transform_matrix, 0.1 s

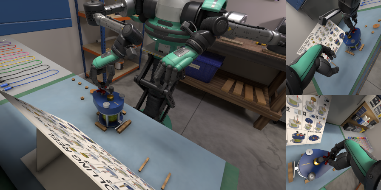R 518 -19 189, 2 -2 -100, 73 -68 3, 15, tips 16 31 124, 24 60 125, 7 63 125, -10 42 56, -22 42 51. L 439 211 261, 2 -2 -100, -86 51 -3, 33, tips 15 -23 124, 23 -71 126, 6 -71 125, -10 -40 66, -21 -39 60. Base. Camera 857 358 525, -70 -38 -60, -56 82 12
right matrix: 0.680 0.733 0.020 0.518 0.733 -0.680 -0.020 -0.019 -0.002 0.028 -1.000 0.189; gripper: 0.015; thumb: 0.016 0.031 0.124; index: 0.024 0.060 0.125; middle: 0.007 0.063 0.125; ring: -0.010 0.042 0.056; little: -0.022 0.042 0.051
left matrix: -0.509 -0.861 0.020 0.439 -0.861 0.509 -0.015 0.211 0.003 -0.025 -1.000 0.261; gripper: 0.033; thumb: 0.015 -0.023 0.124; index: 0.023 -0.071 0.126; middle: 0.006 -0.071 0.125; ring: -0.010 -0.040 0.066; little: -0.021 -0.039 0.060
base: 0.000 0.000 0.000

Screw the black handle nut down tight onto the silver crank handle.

right matrix: 0.697 0.717 0.018 0.517 0.717 -0.696 -0.029 -0.021 -0.008 0.033 -0.999 0.189; gripper: 0.017; thumb: 0.016 0.030 0.124; index: 0.024 0.062 0.125; middle: 0.007 0.064 0.125; ring: -0.010 0.041 0.056; little: -0.022 0.041 0.052
left matrix: -0.509 -0.860 0.021 0.439 -0.861 0.509 -0.015 0.210 0.002 -0.026 -1.000 0.262; gripper: 0.034; index: 0.023 -0.072 0.126; little: -0.021 -0.039 0.059
